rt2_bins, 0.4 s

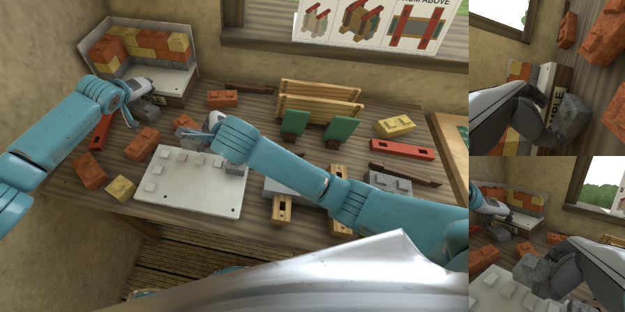R 486 -14 91, 21 45 -87, 91 -42 1, 46, tips 15 16 124, 21 77 125, 4 77 125. L 706 159 67, 45 27 -85, -70 70 -14, 63, tips 15 -7 124, 21 -86 126, 4 -86 125. Base. Camera 130 -16 547, 52 -12 -84, -23 -97 0

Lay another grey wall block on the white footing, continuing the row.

0 108 128 111 128 128 128 171 128 128 128 128 128 128 128 128 128 128 128 128 128 128 128 87 128 128 128 128 128 128 128 128 128 128 128 128
